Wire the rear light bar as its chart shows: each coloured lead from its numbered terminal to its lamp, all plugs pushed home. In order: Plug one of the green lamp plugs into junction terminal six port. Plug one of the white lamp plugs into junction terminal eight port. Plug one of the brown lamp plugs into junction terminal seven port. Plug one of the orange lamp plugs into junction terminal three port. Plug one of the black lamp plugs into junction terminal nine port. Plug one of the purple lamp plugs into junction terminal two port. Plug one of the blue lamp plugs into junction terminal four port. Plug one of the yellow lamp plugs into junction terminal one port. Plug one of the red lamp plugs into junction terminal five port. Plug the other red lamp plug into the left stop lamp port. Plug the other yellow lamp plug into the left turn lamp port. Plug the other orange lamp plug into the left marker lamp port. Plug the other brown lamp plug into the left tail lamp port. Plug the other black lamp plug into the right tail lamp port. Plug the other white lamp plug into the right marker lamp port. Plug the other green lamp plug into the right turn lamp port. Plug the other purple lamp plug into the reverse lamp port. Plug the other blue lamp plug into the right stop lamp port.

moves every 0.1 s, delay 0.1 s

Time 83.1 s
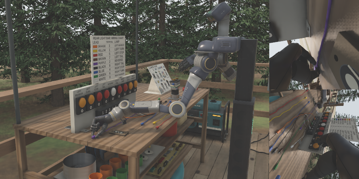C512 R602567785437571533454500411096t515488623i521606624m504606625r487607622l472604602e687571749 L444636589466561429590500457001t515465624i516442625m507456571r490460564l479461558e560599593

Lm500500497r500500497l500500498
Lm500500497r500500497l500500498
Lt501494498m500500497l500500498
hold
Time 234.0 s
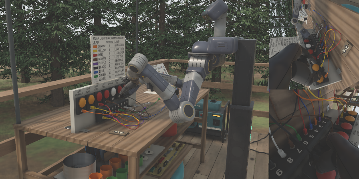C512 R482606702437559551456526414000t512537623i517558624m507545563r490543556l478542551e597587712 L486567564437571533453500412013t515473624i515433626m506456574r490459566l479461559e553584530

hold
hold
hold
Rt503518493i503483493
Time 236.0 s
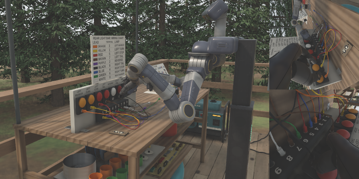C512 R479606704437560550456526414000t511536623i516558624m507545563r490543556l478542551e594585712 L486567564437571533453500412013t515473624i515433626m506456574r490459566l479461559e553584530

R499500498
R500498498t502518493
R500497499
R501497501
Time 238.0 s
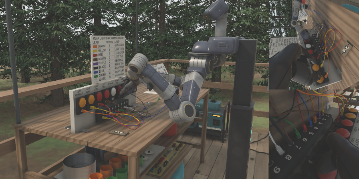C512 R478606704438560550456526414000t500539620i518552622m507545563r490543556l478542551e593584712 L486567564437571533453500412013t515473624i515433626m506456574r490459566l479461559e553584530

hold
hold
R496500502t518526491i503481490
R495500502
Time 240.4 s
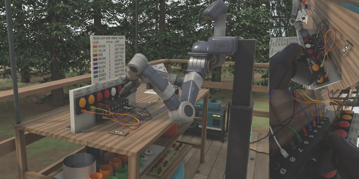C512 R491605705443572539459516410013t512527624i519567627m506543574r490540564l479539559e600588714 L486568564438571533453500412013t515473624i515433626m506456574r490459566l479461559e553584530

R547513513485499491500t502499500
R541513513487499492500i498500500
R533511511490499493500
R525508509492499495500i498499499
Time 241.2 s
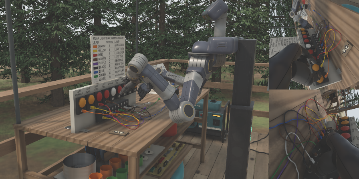C512 R513612710454587519462500407014t515526624i516567625m506543574r490540566l479539560e613594714 L486568564438571533453500412013t515473624i515433626m506456574r490459566l479461559e553584530

Rt500501500
R496508497500502500500t500503499i500498499
R489520493500504500500t500501500i500499500
R487526492500504501500t500503500i500498500
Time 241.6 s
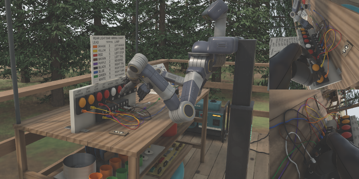C512 R509618708455587521459500409012t515528624i516566625m506543574r490540566l479539560e612595712 L486567564437571533453500412013t515473624i515433626m506456574r490459566l479461559e553584530

R490525495500503501500t500499500i500501500
R494521498t500501500i500498500
R497516500t500504499i500496499m500500499r500500499l500500499
R500509500t500503500i500497500m500501500r500501500l501500500
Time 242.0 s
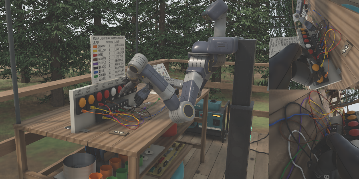C512 R506626708455587522457500410010t515529624i516565625m506543574r490540566l479539560e611596709 L486568564438571533453500412013t515473624i515433626m506456574r490459566l479461559e553584530

Ri500499500
Rt500498501i500502501m500500501r500500501
Rt499500500i499500500
Rt500505499i500495499m500500499r500500499l500500499
Rt500505500i500495500m499500500r500500499l499500500
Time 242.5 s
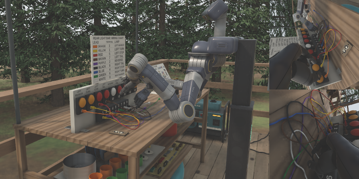C512 R506627708455586522457500410007t515531624i515563625m506544574r490540566l479539560e612597709 L486568564438571533453500412013t515473624i515433626m506456574r490459566l479461559e553584530

Rm499500500r500501500
Rt500502501i500497501m500500501r500500501
Rt500504500i501496500l501500500
Rt500504500i501495500l501500500
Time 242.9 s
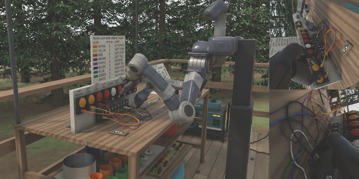C512 R506627708455586522457500410000t515536625i516558626m506544574r490540566l478539560e612597709 L486568564438571533453500412013t515473624i515433626m506456574r490459566l479461559e553584530

Rt500505500i501494500
Rt500504500i500495500
Rt500505500i501494499
Rt500507499i501493498
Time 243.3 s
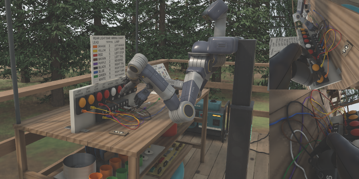C512 R506627707455586522457500410000t515538625i517554626m506544575r490540566l479539560e612597709 L486568564438571533453500412013t515473624i515433626m506456574r490459566l479461559e553584530

Rt500508499
Rt500505499i500496499
Rt500509497i501491497m500500498r500500499l500500499
Rt501513495i502485495m500500497r500500497l500500497
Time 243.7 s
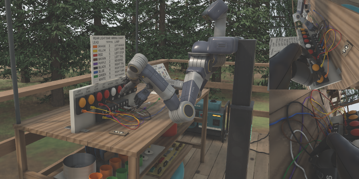C512 R506627708455586522457500410000t515540626i516554626m506544574r490540566l479539559e612597709 L486568564438571533453500412013t515473624i515433626m506456574r490459566l479461559e553584530

Rt501515494i503484494l501500497
Rm500500497r500500497
Rm500500497r500500497l501501497
Rm500500497
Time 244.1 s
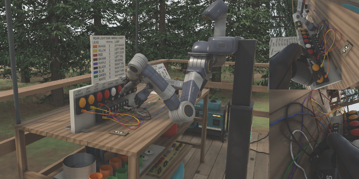C512 R506627708455586522457500410000t516540625i517552626m506544570r490540562l479540555e612597709 L486568564438571533453500412013t515473624i515433626m506456574r490459566l479461559e553584530

Rm500500497r500500497
Rm500500497r500500497l500500498
Rm500500497l500500498
Rm500500497r500501497l500500498
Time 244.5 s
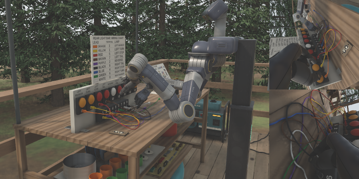C512 R506627708455586522457500410000t516540625i517552626m506544567r490540559l479540553e612597709 L486568564438571533453500412013t515473624i515433626m506456574r490459566l479461559e553584530

Rm500500497l500501498
R501496501500501500500t500517494i502484494
R501490501500502500500m500501498r499501499e499497505
R501484501500503500500l500501499e499496506
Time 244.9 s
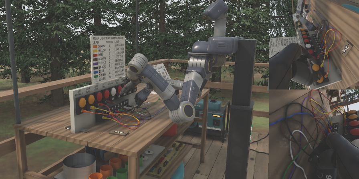C512 R506625708455587522456500410000t516540625i517552626m506544564r490541557l479541551e612596710 L486568564438571533453500412013t515473624i515433626m506456574r490459566l479461559e553584530

R502480500499504500500r499501499e499496504
R503479501500505500500i503484494r500501499e499497503
R505480502500505500500r500502499
R507480501500504500500t501518494
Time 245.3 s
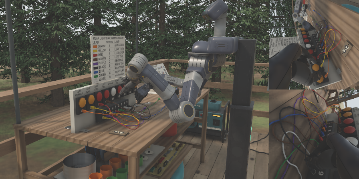C512 R507617708457587525450500413000t516540625i517551626m506545563r490542556l478542551e612595711 L486568564438571533453500412013t515473624i515433626m506456574r490459566l479461559e553584530

R508481502500504500500
R507487501500503500500
Rt501518493
hold
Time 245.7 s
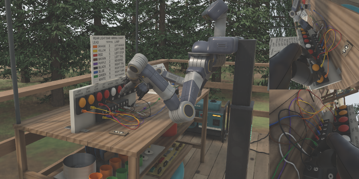C512 R509611708458587527446500416000t516540625i517551626m506545563r490543556l478542551e612595712 L486567564437571533453500412013t515473624i515433626m506456574r490459566l479461559e553584530

hold
hold
hold
R508494505500507500500
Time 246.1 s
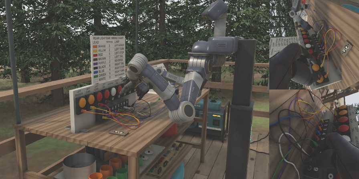C512 R510611709458587527445500416000t516540625i517551626m506545563r490543556l478542551e612595712 L486568564438571533453500412013t515473624i515433626m506456574r490459566l479461559e553584530

R515490510500514500500
R520492513500517500500
R521496514500518500500
R518499513500518500500
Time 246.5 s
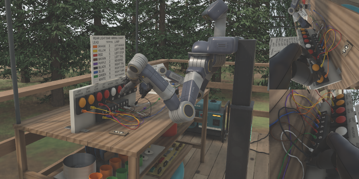C512 R518608714467587537426500433000t516540625i517551626m506545563r490543556l478542551e618599708 L486567564437571533453500412013t515473624i515433626m506456574r490459566l479461559e553584530

R515502511500518500500
R513503509500519500500
R513503509500519500500
R513504509501519500500
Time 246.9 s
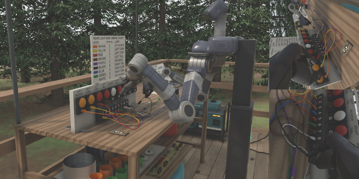C512 R523610718477587543411499454000t516540625i517551626m506545563r490543556l478542551e622603702 L486568564438571533453500412013t515473624i515433626m506456574r490459566l479461559e553584530

R513504509501518500500
R512504508500518500500
R512505509500519500500
R512506509500519500500
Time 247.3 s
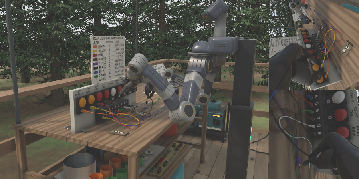C512 R529612723492587549401500484000t516540625i517551625m506545563r490543556l478542551e624606696 L486568564438571533453500412013t515473624i515433626m506456574r490459566l479461559e553584530

R513506509500518499500
R513506509501518499500
R512507508501518500500
R514512508500515500500
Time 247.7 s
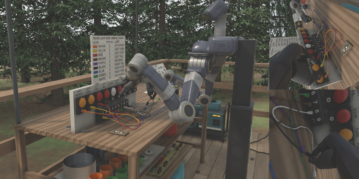C512 R534615726504587550400500508000t516540625i517551625m506545563r490543556l478542551e625607692 L486568564438571533453500412013t515473624i515433626m506456574r490459566l479461559e553584530

R515518507500510500500
R510524501500506500500
R505528494500504500500
R501529489
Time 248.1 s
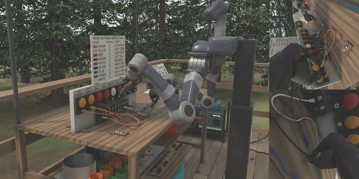C512 R538626726510587548402500520000t516540625i517551625m506545563r490543556l478542551e629609684 L486567564437571533453500412013t515473624i515433626m506456574r490459566l479461559e553584530

R499527487
R499521488
R500515491
R501508495
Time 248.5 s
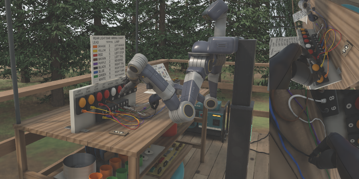C512 R538635721510587549402500520000t516540625i517551625m506545563r490543556l478542551e632610679 L486568564438571533453500412013t515473624i515433626m506456574r490459566l479461559e553584530

hold
hold
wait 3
R501499502
hold
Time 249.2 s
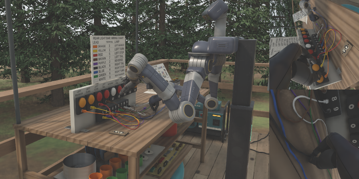C512 R538635721510587549402500520000t516540625i517551625m506545563r490543556l478542551e632610679 L486568564438571533453500412013t515473624i515433626m506456574r490459566l479461559e553584530

hold
hold
Rt501516495i502487495m500500501r500499501l500500501
Rt500505497i500497498m500499505r500498503
Rt500494499i499510500m500499509r500499505l501498505
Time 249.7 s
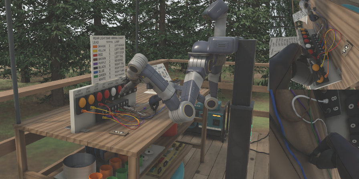C512 R538635721510587549402500520000t515540625i517551625m506545564r490542557l478542551e632610679 L486568564438571533453500412013t515473624i515433626m506456574r490459566l479461559e553584530

Rt500490499i499513500m500501508r500498506l501498508
Rt500490499i498516499m500500506r500499504l501498507
Rt500493500i499510499m500499503r500500502
Rt500497500i500503500m500499502r500500502
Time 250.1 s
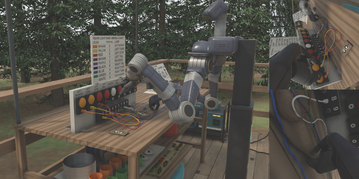C512 R538635721510587549402500520011t515529624i515565625m506544573r490541563l479539559e632610679 L486568564438571533453500412013t515473624i515433626m506456574r490459566l479461559e553584530

Rr500500502l500500501
Rr500500502
Rr500500502
R501496500t500499500i499501500
R501488500r500499501
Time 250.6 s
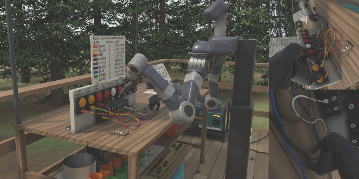C512 R538635721510587549402500520011t515528624i516565625m506544574r490541565l479539560e632610679 L486568564438571533453500412013t515473624i515433626m506456574r490459566l479461559e553584530

R501480501501498500500
R502475504503495500500
R502474513505492500500e498499510
R502478527506489500500e499498514
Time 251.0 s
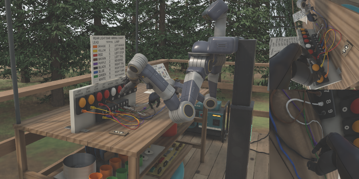C512 R538626722507585552401500514012t515527624i515566625m506544574r490540566l479539560e631609682 L486568564438571533453500412013t515473624i515433626m506456574r490459566l479461559e553584530

R502485532505489500500e499498513
R501490528504491500500e499498510
R501494519503495500500
hold
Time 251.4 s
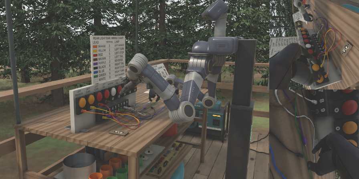C512 R537620735500581558400500500012t515527624i515566625m506544574r490540566l479539560e630609687 L486567564437571533453500412013t515473624i515433626m506456574r490459566l479461559e553584530

hold
R501500500500500500500
hold
R501504500502497500500
